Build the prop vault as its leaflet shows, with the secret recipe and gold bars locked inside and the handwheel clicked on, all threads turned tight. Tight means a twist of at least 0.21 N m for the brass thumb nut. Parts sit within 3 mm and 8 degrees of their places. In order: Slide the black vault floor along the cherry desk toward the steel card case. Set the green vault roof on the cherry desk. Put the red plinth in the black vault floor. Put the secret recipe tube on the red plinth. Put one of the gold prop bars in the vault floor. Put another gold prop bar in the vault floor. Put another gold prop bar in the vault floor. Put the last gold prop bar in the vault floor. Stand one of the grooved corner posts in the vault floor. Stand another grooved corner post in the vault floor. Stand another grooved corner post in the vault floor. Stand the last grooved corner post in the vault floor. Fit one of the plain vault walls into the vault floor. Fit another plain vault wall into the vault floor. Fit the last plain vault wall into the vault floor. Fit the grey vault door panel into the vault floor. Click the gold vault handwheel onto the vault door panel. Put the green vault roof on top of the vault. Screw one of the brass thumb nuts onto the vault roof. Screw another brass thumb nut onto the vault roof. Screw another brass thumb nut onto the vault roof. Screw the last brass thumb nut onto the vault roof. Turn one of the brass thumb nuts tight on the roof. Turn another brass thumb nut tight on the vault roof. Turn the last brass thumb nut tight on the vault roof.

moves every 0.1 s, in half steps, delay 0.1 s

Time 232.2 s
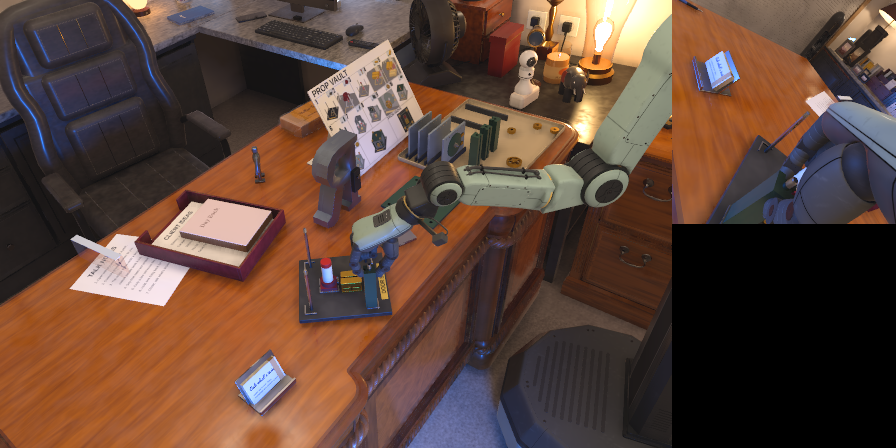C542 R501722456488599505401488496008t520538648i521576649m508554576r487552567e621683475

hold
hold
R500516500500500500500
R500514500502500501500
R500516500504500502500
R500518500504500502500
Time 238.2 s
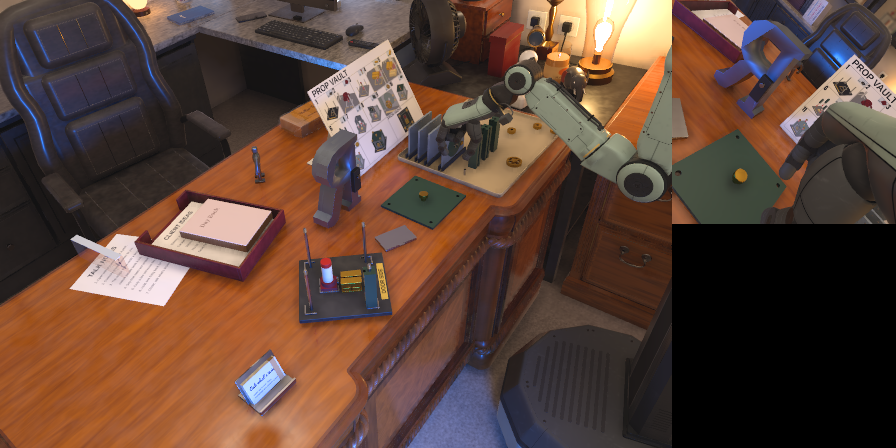C542 R564710548495600505408493540020t519529649i520584650m508552590r487548580e653689483

R559502593497514496500t500499500
R559500593497514496500
R560500591499514497500
R558500590499514497500
R557500592499512497500
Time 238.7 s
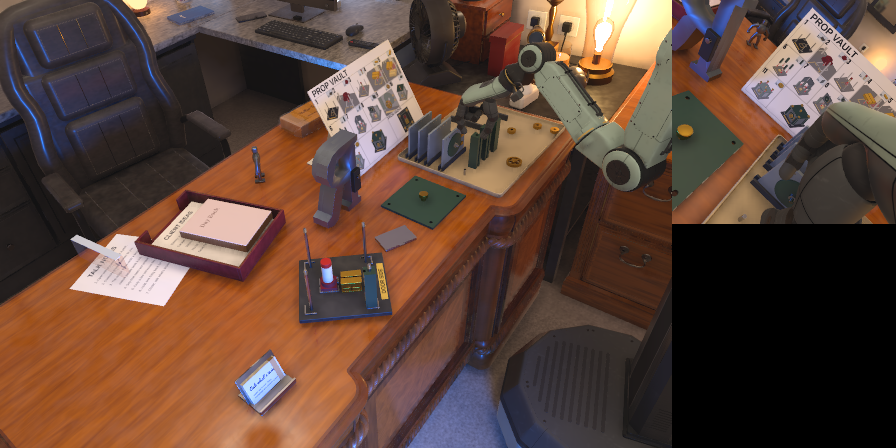C542 R582710575497600503414496552020t519528649i520584650m508552590r487548580e649689491

R559500593499512497500
R560500591499514497500
R560500591497514496500
R555502584499512497500
R546506575499510497500
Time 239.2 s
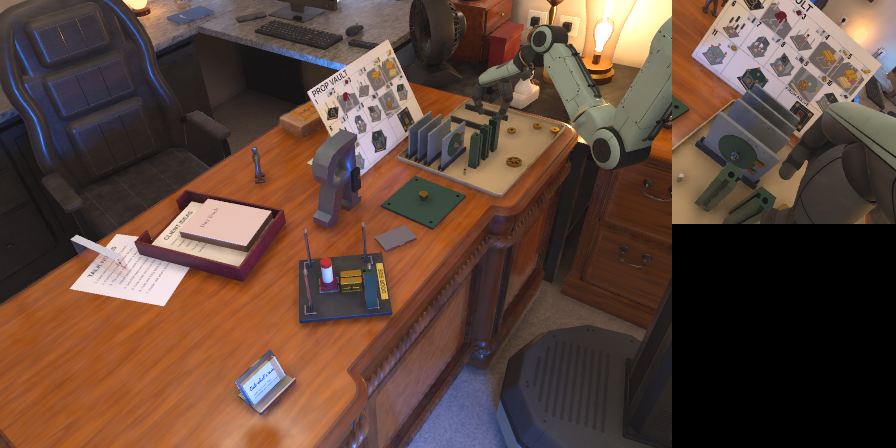C542 R599710600499600500421499561020t519528649i520584650m508552590r487548580e647686507

R534512555499508497500
R521516532
R509516514502502501500
hold
R500502500
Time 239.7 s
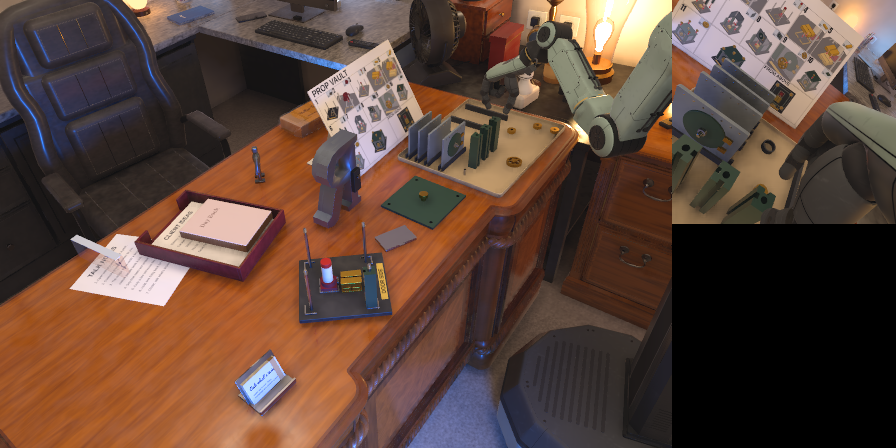C542 R606713611500600499424500565021t519528649i520584650m508552590r487548580e648683515

hold
hold
R498514499501502498500
R497528501
R496536500
R497538501
